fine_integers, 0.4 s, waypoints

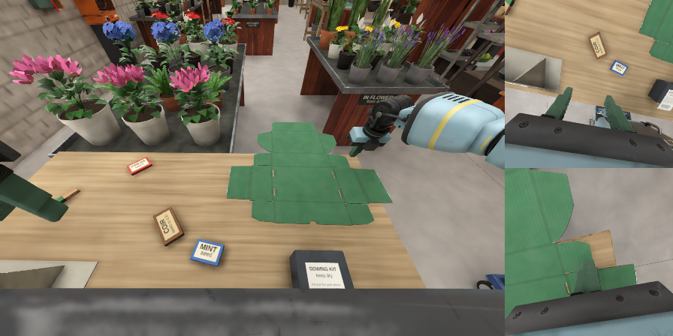R 648 -389 57, 17 0 -98, -2 -100 0, 0. L 279 279 328, 0 0 -100, -1 -100 0, 60. Base. Head 0 50. Camera 187 -1 518, 64 0 -77, 0 -100 0
64751,-38878,5734,-31280,338,-2725,0,27945,27911,32770,-31389,144,-22,5969,0,0,0,8,8716

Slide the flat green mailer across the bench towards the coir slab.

64719,-38832,5781,-31288,339,-2733,0,27901,27974,32767,-31396,143,-29,5969,425,-1533,0,10,8712
